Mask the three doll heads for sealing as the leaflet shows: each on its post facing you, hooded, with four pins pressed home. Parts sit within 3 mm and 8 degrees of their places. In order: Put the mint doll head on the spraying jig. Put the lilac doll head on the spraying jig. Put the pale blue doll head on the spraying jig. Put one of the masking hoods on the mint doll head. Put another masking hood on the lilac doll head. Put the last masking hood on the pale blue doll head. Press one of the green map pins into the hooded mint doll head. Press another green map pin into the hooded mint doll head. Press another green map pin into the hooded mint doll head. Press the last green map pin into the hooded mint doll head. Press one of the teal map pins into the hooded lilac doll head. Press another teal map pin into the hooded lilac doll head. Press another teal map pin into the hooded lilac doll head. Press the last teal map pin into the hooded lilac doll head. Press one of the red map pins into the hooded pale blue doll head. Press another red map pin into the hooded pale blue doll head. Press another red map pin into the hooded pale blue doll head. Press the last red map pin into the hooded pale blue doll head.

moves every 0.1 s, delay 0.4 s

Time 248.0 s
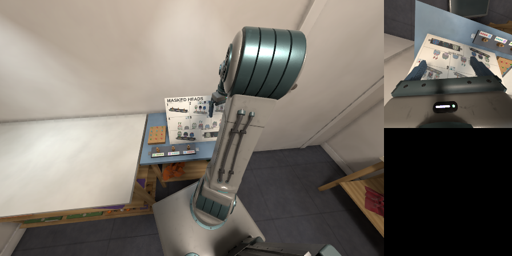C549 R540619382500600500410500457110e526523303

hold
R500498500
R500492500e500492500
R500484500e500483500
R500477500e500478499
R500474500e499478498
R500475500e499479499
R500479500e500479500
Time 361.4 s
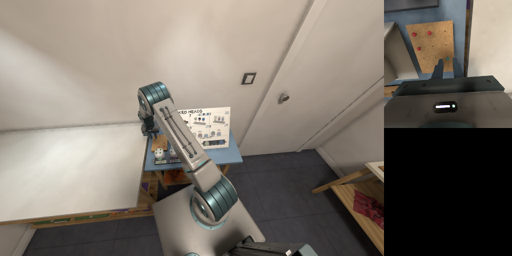C549 R432691394499600500400499491023e469569346

R500507500
R500504500
hold
hold
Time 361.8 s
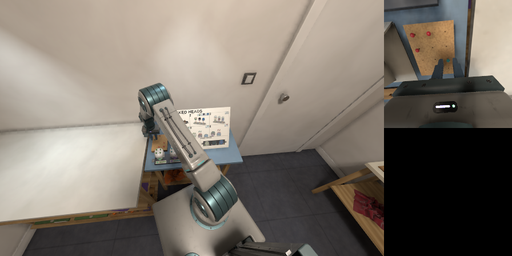C549 R432695394499600500400499491023e468572347

R500500500500500500478
hold
hold
hold
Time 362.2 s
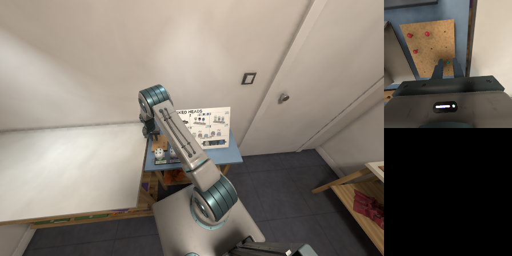C549 R432697394499600500400499491023e467572347

R500495500
R500487500
R505481497
R512479492
R520476486
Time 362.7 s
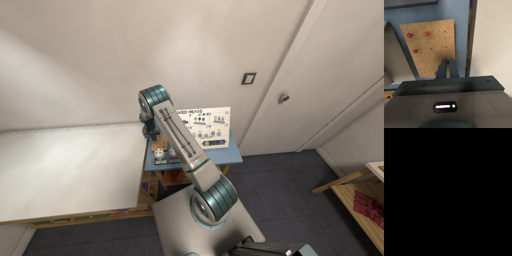C549 R432697394499600500400499491008e468572347

R528473480
R533472476
R535473475
R535475475
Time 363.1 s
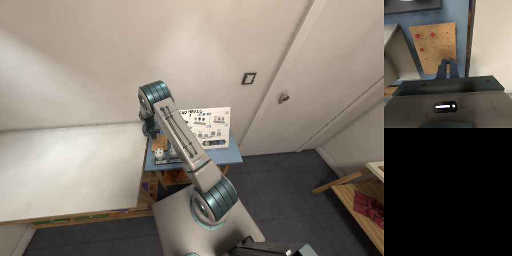C549 R435689392499600500400499492008e472563343

R536476474
R537478474
R538480474
R537484474
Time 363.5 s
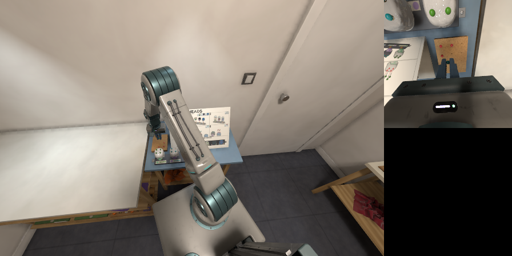C549 R449677382499600501400499492008e482547335

R534489475
R527497480
R517506488500500499500
R509508495
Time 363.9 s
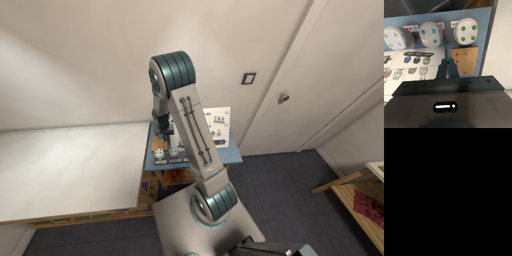C549 R465668370499600500400499492008e493536325

R503505498
hold
hold
hold
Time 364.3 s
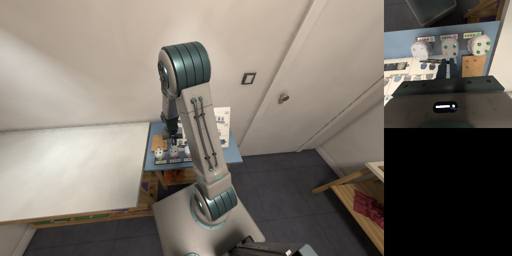C549 R475667363500600500400500492008e496533322

R499504500
R498508500
R498511500
R500511500
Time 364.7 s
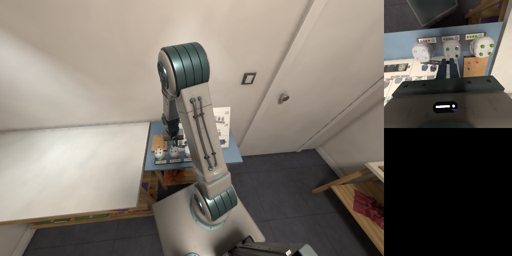C549 R476668362500600500400500492008e496534323

R501511500
R501512500
R500512500
R500510500
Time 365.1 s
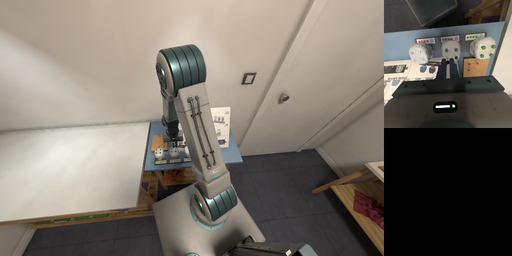C549 R475672362500600500400500492008e494536326

R500509499
hold
hold
R500502499
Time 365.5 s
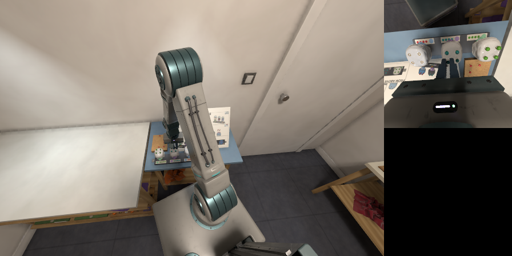C549 R475676363500600501400500492008e492538329

R500501499499500500510
R500501499499500500506
R500498500500500500500
R500491500
R497483502
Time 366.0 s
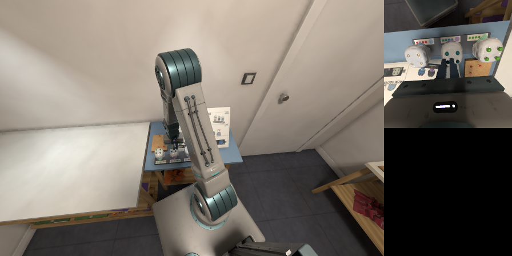C549 R475676363500600501400500492013e493538329

R488483508
R478488515
R470500521
R465512524500500500509
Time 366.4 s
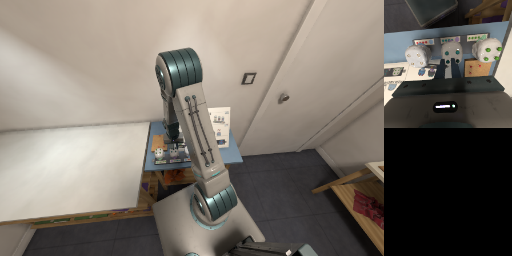C549 R475674362500600500400500492014e494536326

R465523523
R468530521
R476534516
R484534511
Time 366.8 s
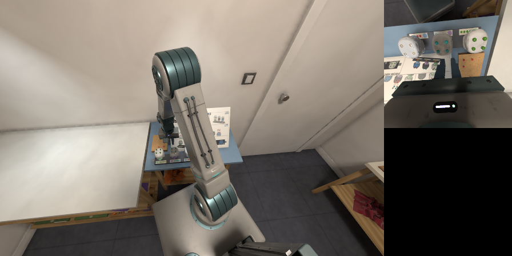C549 R465671370500600500400500492014e488540329

R491527506
R496518502
R499509501
hold
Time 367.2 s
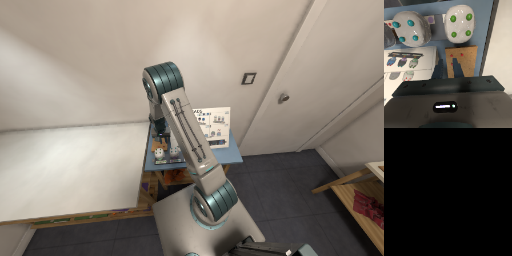C549 R453684378500600500400500492023e478553339

R501500500
hold
hold
hold
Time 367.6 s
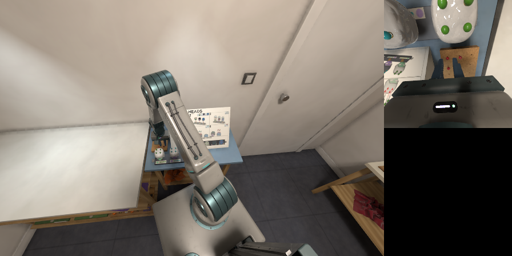C549 R451691379500600500400500492023e476557341

R500505500
R500511500
R500513500
R501511500
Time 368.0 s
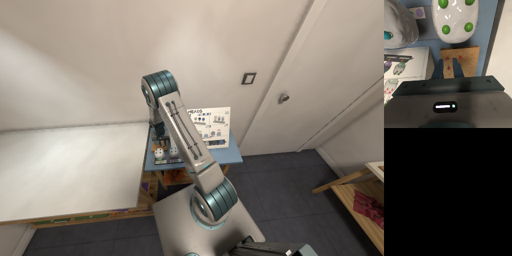C549 R451691379500600500400500492023e476557341

R501507500
R500503500
hold
R500500500500500500478
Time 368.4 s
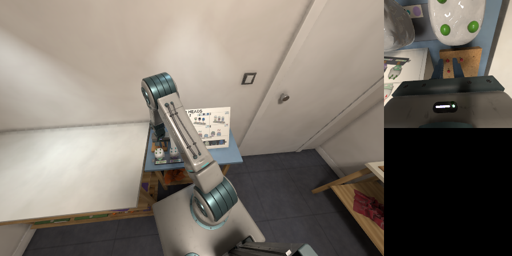C549 R451696379500600500400500492023e475560343

hold
hold
hold
hold
